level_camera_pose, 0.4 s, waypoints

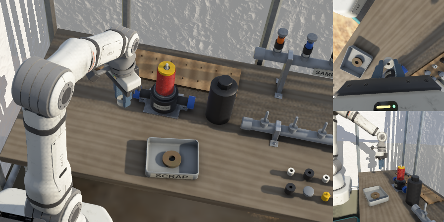R -50 1210 978, 1 100 -1, -61 1 79, 29. Camera 1354, 5 79 61, 100 -6 0
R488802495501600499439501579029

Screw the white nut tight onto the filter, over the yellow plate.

R498784504501600499436501577000
